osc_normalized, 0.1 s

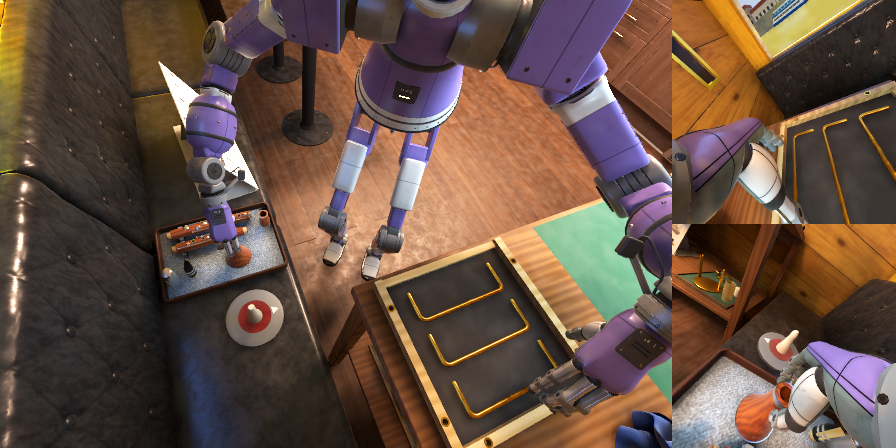R 343 -338 109, 0 0 -100, 82 57 0, 35, tips 15 21 124, 24 70 125, 6 72 125, -10 40 66. L 501 340 447, -1 1 -100, -88 48 1, 96, tips 15 12 123, 21 -106 124, 4 -106 125, -13 -107 122. Base. Camera 679 -9 936, -51 -7 -86, -29 95 9

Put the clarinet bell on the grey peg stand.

[0.000, 0.000, -0.003, 0.000, 0.000, 0.000, 0.42, 0.000, 0.007, 0.000, 0.000, -0.009, 0.000, 0.000, -0.007, 0.000, 0.000, 0.000, 0.000, 0.000, 0.000, 0.000, 0.000, 0.000, 0.000, -1.00, 0.000, 0.000, 0.000, 0.000, 0.000, 0.000, 0.000, 0.000, 0.000, 0.000, 0.000, 0.000, 0.000, 0.000, 0.000]
